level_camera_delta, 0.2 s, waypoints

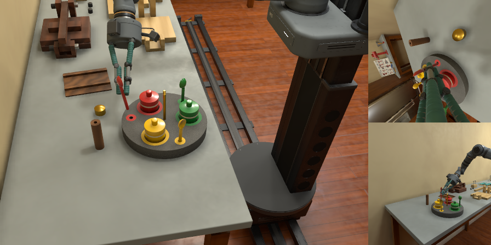R -151 657 838, 3 64 -77, -63 61 48, 11. Base. Camera 1647, 2 68 73, 100 -3 0

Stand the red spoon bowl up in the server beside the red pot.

R513500490505484515497
